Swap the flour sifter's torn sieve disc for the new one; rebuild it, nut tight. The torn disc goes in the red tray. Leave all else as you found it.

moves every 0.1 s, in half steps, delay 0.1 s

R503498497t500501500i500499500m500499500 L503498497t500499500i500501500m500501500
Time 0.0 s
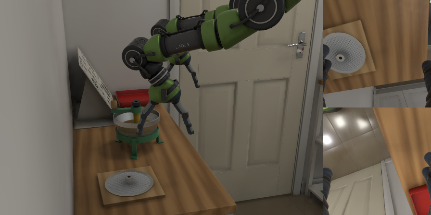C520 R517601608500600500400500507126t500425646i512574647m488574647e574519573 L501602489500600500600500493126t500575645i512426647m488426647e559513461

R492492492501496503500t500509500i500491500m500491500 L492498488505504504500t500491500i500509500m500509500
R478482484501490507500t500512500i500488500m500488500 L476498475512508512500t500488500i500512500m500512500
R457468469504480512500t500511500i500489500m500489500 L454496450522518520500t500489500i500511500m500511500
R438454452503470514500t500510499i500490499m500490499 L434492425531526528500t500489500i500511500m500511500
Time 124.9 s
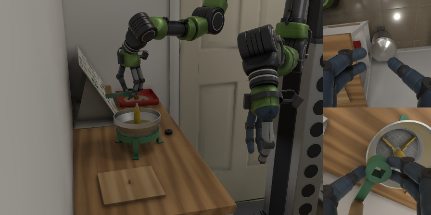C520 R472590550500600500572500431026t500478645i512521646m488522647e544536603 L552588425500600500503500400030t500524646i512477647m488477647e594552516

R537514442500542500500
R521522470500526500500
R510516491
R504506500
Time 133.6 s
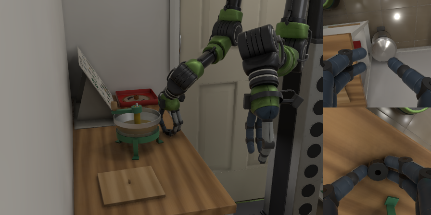C520 R505636567500600500576500435024t500478645i512518646m488520647e567551621 L552588425500600500503500400030t500524646i512477647m488477647e594552516

Rt500507498i500498499m500494499
R501490503t500510497i500497498m500493498
R501474503500496500500t500507498i500496499m500494498
R500446500500484500500t500507498i500495499m500493498
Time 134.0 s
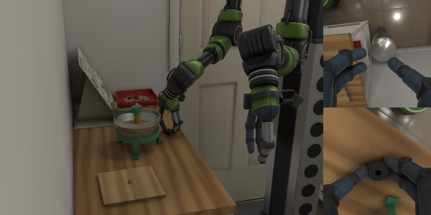C520 R505635567500600500576500435021t500480645i512518646m488519647e567551621 L552588425500600500503500400030t500524646i512477647m488477647e594552516

R500414500500468500500t500508498i500494499m500492498
R497388497500452500500i500494498
R493372491500440500500t500509497i500493497m500491497
R487368484500432500500t500510497i500492497
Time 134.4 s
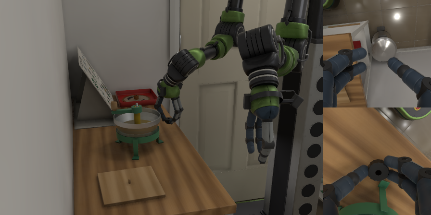C520 R505621567500600500587500451021t500480645i512518646m488519647e571553626 L552588425500600500503500400030t500524646i512477647m488477647e594552516

R480370476500430500500t500511496i500492497m500490496
R468378463500430500500t500512496m500489496
R454390444499436502500
R438414424499440502500i500492497m500490497
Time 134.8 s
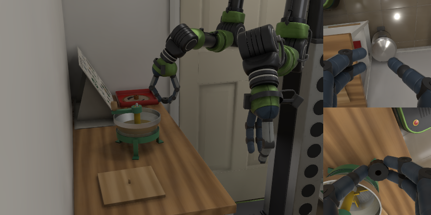C520 R501599562501600500599499489020t500481645i512518646m488519646e572553628 L552588425500600500503500400030t500524646i512477647m488477647e594552516

R428444409500442500500
R420470401500440500500
R420490401500438500500
R431502417497446501500
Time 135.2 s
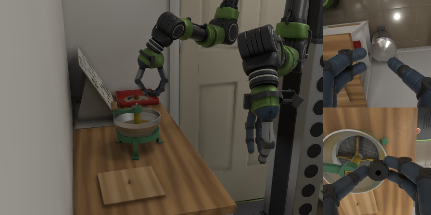C520 R488590546501600501597499524020t500481645i512517646m488519647e562549617 L552588425500600500503500400030t500524646i512477647m488477647e594552516

R449514440497462501500
R472516464497478501500
hold
hold
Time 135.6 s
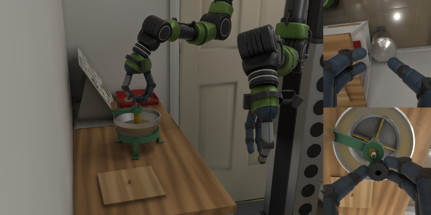C520 R479592536500600501590499544020t500481645i512518646m488519647e553542609 L552588425500600500503500400030t500524646i512477647m488477647e594552516

hold
hold
hold
R496500509
R491500516501500498500
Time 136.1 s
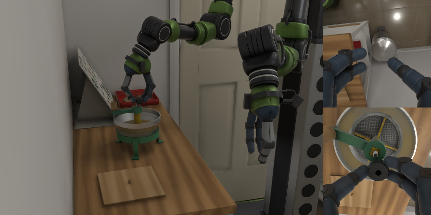C520 R479593536500600500589500545020t500481645i512518646m488519647e552542608 L552588425500600500503500400030t500524646i512477647m488477647e594552516

R487500521500500496500
R486498522500500494500
R491498516
hold
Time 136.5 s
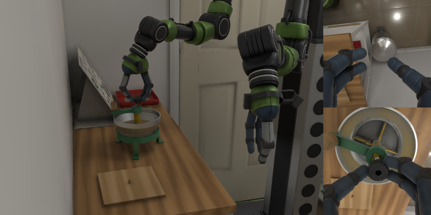C520 R477593538502600500589498545020t500481645i512518646m488519647e551542609 L552588425500600500503500400030t500524646i512477647m488477647e594552516

hold
hold
hold
R501502503
R501506503
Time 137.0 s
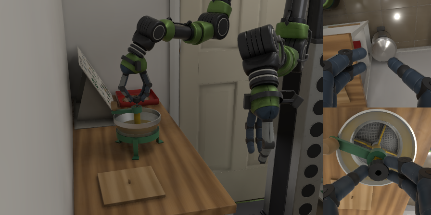C520 R477593539503600501589497545020t500481645i512518646m488519647e550542609 L552588425500600500503500400030t500524646i512477647m488477647e594552516

R501510503
R501512503
R501512503
R503512503
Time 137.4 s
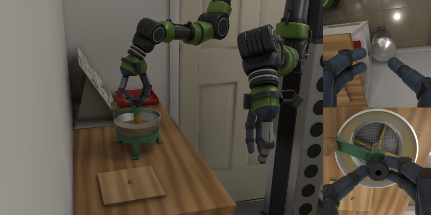C520 R476595539503600501589497545020t500481645i512518646m488519647e550542609 L552588425500600500503500400030t500524646i512477647m488477647e594552516

hold
Rt500511496i500491497m500488496
hold
hold
R503502503501546503500
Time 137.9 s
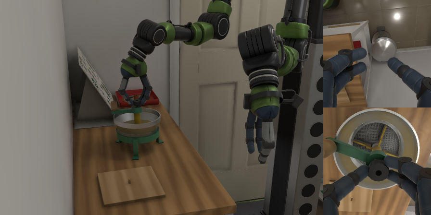C520 R477596539503600501589497545020t500481645i512518646m488519647e551542609 L552588425500600500503500400030t500524646i512477647m488477647e594552516

R503502503501592507500
R503502503501630507500
R503502503502640505500
R501502503501644503500
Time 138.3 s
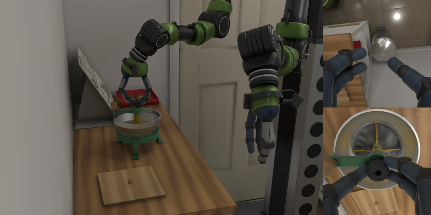C520 R477596539501600500600499496020t500481645i512517646m488519646e550540606 L552588425500600500503500400030t500524646i512477647m488477647e594552516

R500502504501644503500
R500502504501644503500
R500500504504636502500t500508497i500494498m500492497
R500500504504598502500t500503499i500498499m500497499
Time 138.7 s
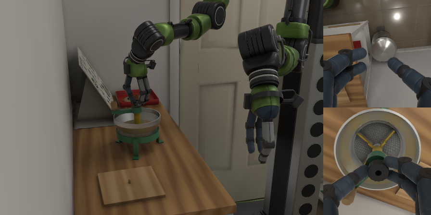C520 R477596539500600499565499424020t500481645i512517646m488519646e544530595 L552588425500600500503500400030t500524646i512477647m488477647e594552516

R498498504504546502500t500499500i500501500m500501500
R499498502502472501500t500498500i500502500m500502500
R499498502500416500500t500497500i500503500m500503500
R501496503500378500500t500497500m500503500
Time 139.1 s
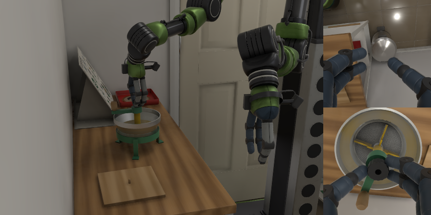C520 R477596539500600500549500413024t500478645i512520646m488520646e539522589 L552588425500600500503500400030t500524646i512477647m488477647e594552516

R505496504500364500500
R505496504500358500500i500501500
R503496503500358500500t500502501i500498501m500496500
R501498503499358502500t500503501i500497501
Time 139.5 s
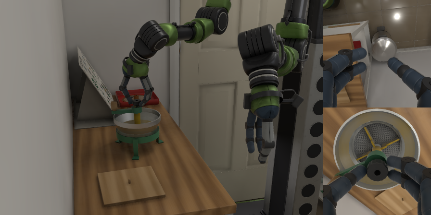C520 R477596539501600501596499473029t500476645i512522646m488523646e548536600 L552588425500600500503500400030t500524646i512477647m488477647e594552516

R499498502497366501500t500504501
R499498502497404503500t500501500i500500499m500500499
R499496502497458503500t500506498i500497499m500497499
R503498503499530502500t500510496i500494498m500493498
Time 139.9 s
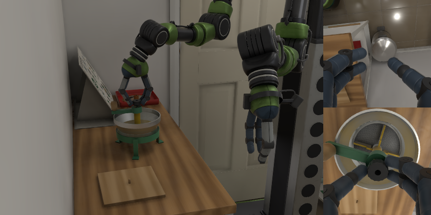C520 R477596539500600501591500541024t500478646i512520646m488520646e552542609 L552588425500600500503500400030t500524646i512477647m488477647e594552516

R503498503500586500500t500507497i500495499m500495499
R503498503500622500500t500505498i500498499m500496499
R501498503499638502500t500506498i500498499m500496499
R501498503499644502500t500508497i500497499m500495498
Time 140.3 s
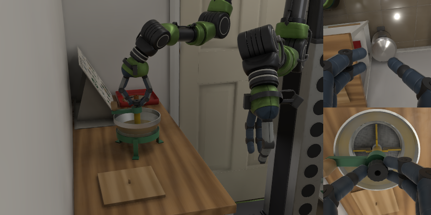C520 R477596539501600501600499496022t500479645i512518646m488519646e551540606 L552588425500600500503500400030t500524646i512477647m488477647e594552516

R501498503501644503500t500509497i500496499m500494498
R501498503502644501500t500510496i500495498m500493497
R501496503502636501500t500507498i500496499m500494499
R501496503502598501500t500502500i500499500m500498500
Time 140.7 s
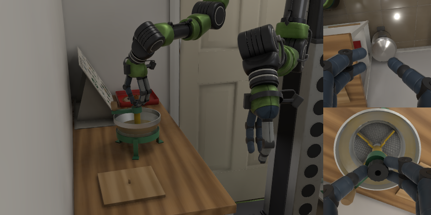C520 R477596539500600499565499424021t500480644i512518645m488518645e544530594 L552588425500600500503500400030t500524646i512477647m488477647e594552516

R500496504502546501500t500499500i500501500m500501500
R499496502502474501500t500498500i500502500m500503500
R501496503500416500500t500497500i500503500m500503500
R503496503500378500500
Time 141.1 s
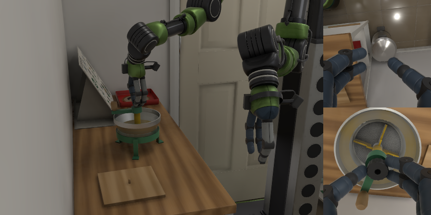C520 R477596539500600500549500413025t500478645i512520646m488520646e539522589 L552588425500600500503500400030t500524646i512477647m488477647e594552516

R504498506500362500500
R502498505502358501500m500501500
R502498505501358503500t500503501i500498501m500497501
R500498504499358502500t500504501i500497501
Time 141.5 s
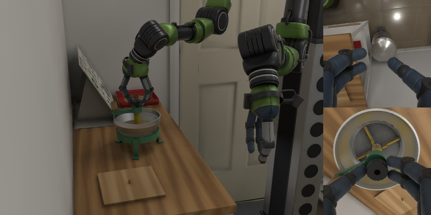C520 R477596539501600501596499473028t500476645i512521646m488522646e548536600 L552588425500600500503500400030t500524646i512477647m488477647e594552516

R500498504497366501500
R499498502497404501500t500501499i500500499m500499499
R499498502t500506497i500497498m500496498
Rt500511496i500494498m500493497
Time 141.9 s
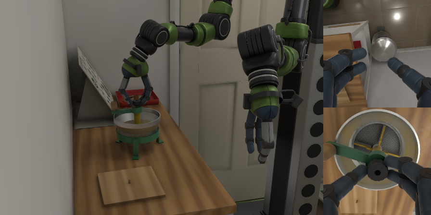C520 R477596539500600501591499541024t500478646i512519646m488520647e552542609 L552588425500600500503500400030t500524646i512477647m488477647e594552516

Rt500507497i500496499m500495498
Rt500507498i500495499m500494498
Rm500493498
Rt500507498
hold
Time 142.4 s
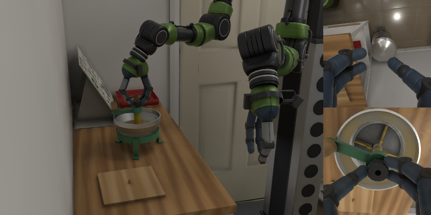C520 R477596539500600501590500544021t500480645i512518646m488519646e552543610 L552588425500600500503500400030t500524646i512477647m488477647e594552516

R503496503
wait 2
R503496503500544500500
R503498503500590500500
R503498503500628500500i500495498
R503498503499640502500t500510497i500494498m500493498
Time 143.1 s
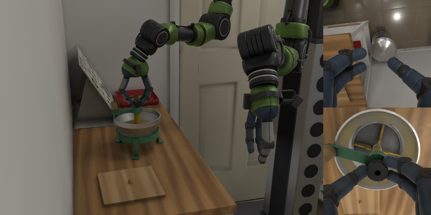C520 R477596539501600500597499525021t500479645i512517646m488519646e552542608 L552588425500600500503500400030t500524646i512477647m488477647e594552516

R501496503499642502500t500511497i500493498m500492498
R501496503501642503500t500512496m500491497
R501496503502642501500t500511496
R501496503502634501500t500508497i500494498m500493498
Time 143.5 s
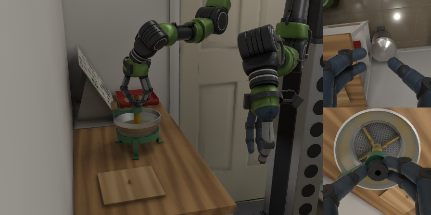C520 R477596539500600499585499447020t500480645i512517646m488519646e546534598 L552588425500600500503500400030t500524646i512477647m488477647e594552516

R500494504503596499500t500503499i500498499m500498499
R500494504503544499500t500499500i500501500m500501500
R500494504501472498500t500498500i500502500m500502500
R501496503500414500500t500496500i500503500m500503500
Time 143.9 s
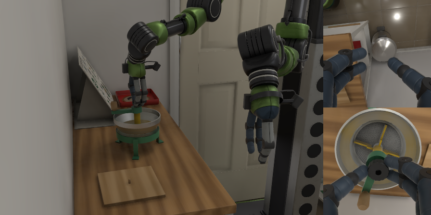C520 R477596539500600500540500408022t500480645i512519646m488520646e538522589 L552588425500600500503500400030t500524646i512477647m488477647e594552516

R503496503500376500500
R505496504500362500500
R505496504500358500500
R503498503499358502500t500503501i500497501m500496500
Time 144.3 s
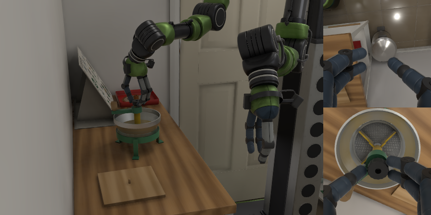C520 R477595539501600500584499445029t500476645i512521646m488523646e546533597 L552588425500600500503500400030t500524646i512477647m488477647e594552516

R501498503499358502500
R498498504497366503500t500499500i500500501m500499500
R499498502497406503500t500502498i500499499m500499499
R501498503497458503500t500507497i500496498m500496498
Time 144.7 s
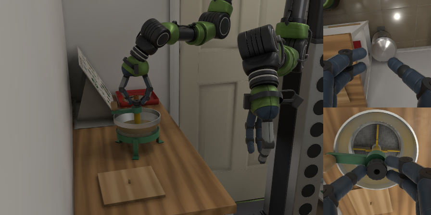C520 R477595539501600501597499524026t500477646i512519647m488520646e552542608 L552588425500600500503500400030t500524646i512477647m488477647e594552516

R503498503497528501500t500514496i500490497m500490497
R503500503498586499500t500511497i500493498m500492498
R503500503501624498500t500511497i500494498m500492498
R501498503500640500500t500512496i500494498m500492498
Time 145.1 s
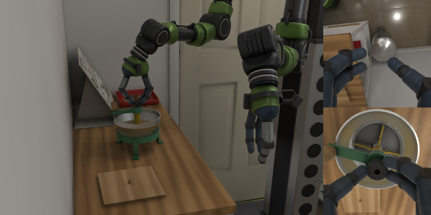C520 R477595539500600500597500526021t500479644i512516645m488518646e552542609 L552588425500600500503500400030t500524646i512477647m488477647e594552516

R501498503502644501500
R501498503502644501500
R501498503502644501500
R501498503504636502500t500508498i500495499m500493498
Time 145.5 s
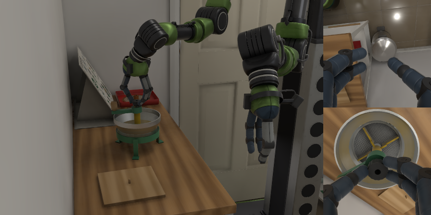C520 R477595539501600499585499448020t500480644i512516645m488518646e546534598 L552588425500600500503500400030t500524646i512477647m488477647e594552516

R500498504504598502500t500503499i500498499m500498499
R500498504504546502500t500499500i500501500m500501500
R498498504502474501500t500498500i500502500m500502500
R498498504500416500500t500497500i500503500m500503500
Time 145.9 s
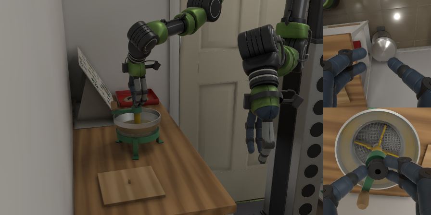C520 R477595539500600500540500409022t500479644i512517646m488519646e539522589 L552588425500600500503500400030t500524646i512477647m488477647e594552516

R502498505500378500500
R504498506500364500500
R504496506499360502500t500501500
R502498505499358502500t500502501i500498501m500497501
